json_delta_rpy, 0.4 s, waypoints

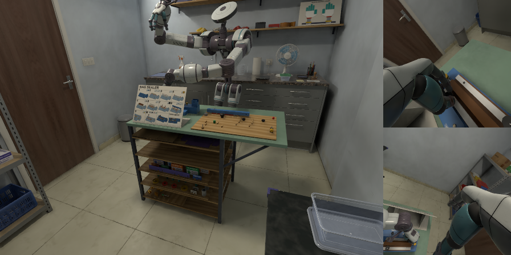R 650 -220 1494, 0 0 -100, 100 0 0, 119, tips 21 -14 152, 30 130 154, 6 130 155. L 703 -171 915, 0 11 -99, -7 99 11, 10, tips 28 -44 152, 33 -76 155, 8 -73 154. Base. Camera 1834 1043 1395, -70 -58 -41, -63 78 -4

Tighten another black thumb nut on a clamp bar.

{"right": {"position": {"x": -0.3, "y": -0.4, "z": 0.5}, "thumb": {"thumb_x": 0.0, "thumb_y": 0.1, "thumb_z": 0.0}}, "left": {"position": {"x": 0.2, "y": -0.3, "z": -0.3}, "rotation": {"roll": -0.2, "pitch": 0.0, "yaw": -0.4}, "grip": 0.00, "thumb": {"thumb_x": -2.7, "thumb_y": -25.9, "thumb_z": -10.0}, "index": {"index_x": -1.4, "index_y": 16.7, "index_z": -6.0}, "middle": {"middle_x": 0.1, "middle_y": 11.4, "middle_z": -6.4}}}
